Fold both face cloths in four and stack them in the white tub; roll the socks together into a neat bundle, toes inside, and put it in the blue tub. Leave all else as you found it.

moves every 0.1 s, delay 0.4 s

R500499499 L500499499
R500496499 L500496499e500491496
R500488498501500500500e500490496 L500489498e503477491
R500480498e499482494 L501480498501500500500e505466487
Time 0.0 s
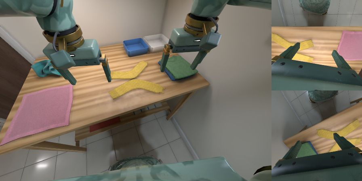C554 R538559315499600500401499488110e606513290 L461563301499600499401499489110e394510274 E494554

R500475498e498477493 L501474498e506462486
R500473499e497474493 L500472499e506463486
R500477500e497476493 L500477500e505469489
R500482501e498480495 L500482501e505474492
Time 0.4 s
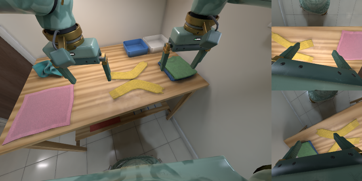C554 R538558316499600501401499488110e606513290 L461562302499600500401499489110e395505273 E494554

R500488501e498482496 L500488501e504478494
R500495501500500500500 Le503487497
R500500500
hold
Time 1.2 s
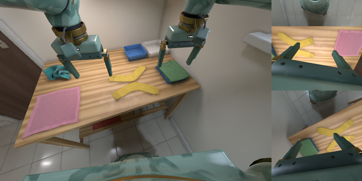C554 R537560323499600501401499488110e603513293 L460564309499600500401499489110e397500273 E494554

B502517508
B503529513
L496500499 B505541518
B506550521
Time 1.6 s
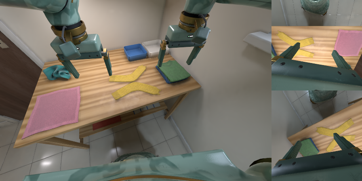C554 R537560323499600501401499488110e603513293 L460563309499600500401499489110e396500273 E494554

B506556524
B506561527
B507564528
B507565528
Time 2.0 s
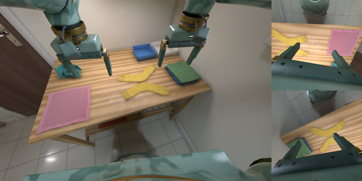C554 R537560323499600501401499488110e607513292 L460563309499600500401499489110e400500274 E494554

B507563527
B506558525
B505551523
R502499499 B505543519
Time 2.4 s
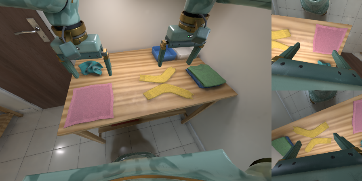C554 R538560323499600501401499488110e608513292 L460563309499600500401499489110e402500274 E494554

B504533514
B503523510
B501511505
hold
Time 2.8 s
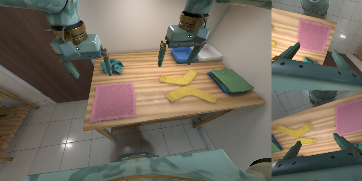C554 R538560323500600501401500488110e604513293 L460563309500600500401500489110e398500273 E494554

hold
hold
hold
hold
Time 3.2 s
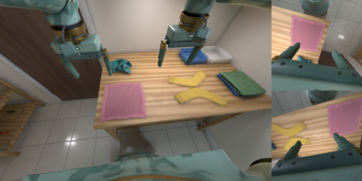C554 R538560323500600501401500489110e604513293 L460563309500600500401500489110e397500273 E494554

hold
hold
hold
hold
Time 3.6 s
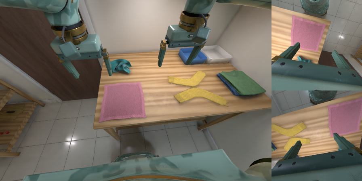C554 R538560323499600501401500488110e604513293 L460563309499600500401499489110e397500273 E494554

E496497
E482488
E468478
E465477
hold
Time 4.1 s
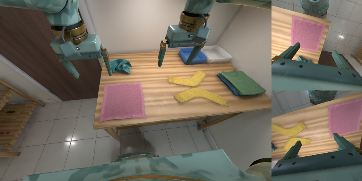C554 R537560323499600501401500488110e603513293 L460563309499600500401499489110e397500273 E494554

hold
hold
hold
hold
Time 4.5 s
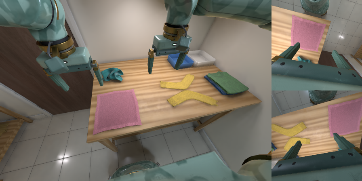C549 R525562326499600501403499476110e594514305 L450565302499600500403499476110e392502259 E486549

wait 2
R495507499499507501460 L499507501500507500460
R490516498498515501460 L497515503500515500460
R485525498497522502460 L495523506500522500460
R481529498496526502470 L495527507500526500466
R479532497496529503500 L495530507501529500500
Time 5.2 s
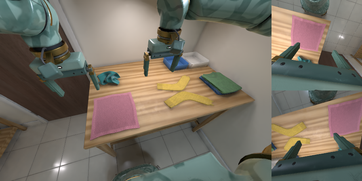C549 R524562326499600500403499476107e593515307 L449566301499600500403499476110e392504258 E486549

R478533497496531503500 L495531507501531500500
R478534498496532503500 L495532507500531500500
R478534498496532503500 L494532508501531500500
R478535498496531503500 L494532508501532500500
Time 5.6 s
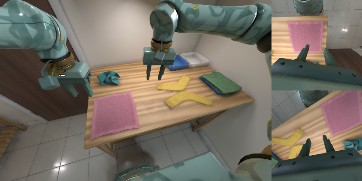C549 R516573325496600496401496510040e588524311 L447576304499600499401499511040e389515262 E486549

R478534498496531503500 L494531507501532500500
R478534498496532503500 L495531507500531500500
R479534498496531503500 L495531507500531500500
R480531499496529503500 L495529507501529500500
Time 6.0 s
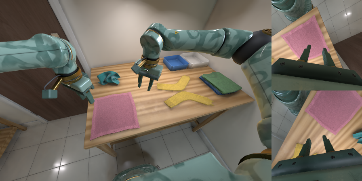C549 R508586325490599493413495550040e584533314 L445589307500600500413500550040e387525264 E486549

R482528499496527503500 L495527506501526500500
R485522499497521503500 L497521505501521500500
R490515499499515502500 L498514503501515500500
R495507499500508501500 L499507501501508500500
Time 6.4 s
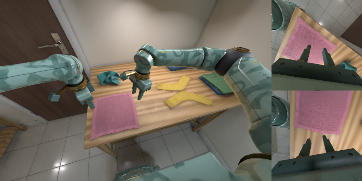C549 R499602324483598492445497584040e579546316 L443603310500600499446501584040e386539265 E486549

R499502499
R500500500
hold
hold
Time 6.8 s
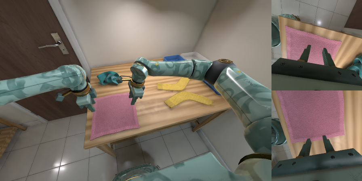C549 R492612324477597494476500597040e576555315 L441613312500600500476500597040e386548265 E486549

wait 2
R501499499 L500498499
hold
R500499499
hold
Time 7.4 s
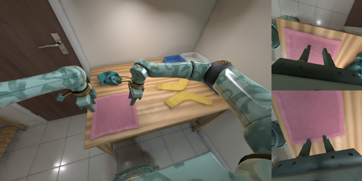C549 R492612324476597494477500597040e576555316 L441613312500600500477500597040e386548265 E486549

hold
R500504499 L500506499
R499513498500499500500 L499516497500499501500
R497521496 L499523495
R497523496500499500500 L498526494500499500500
R498522496 L498525494500499500500
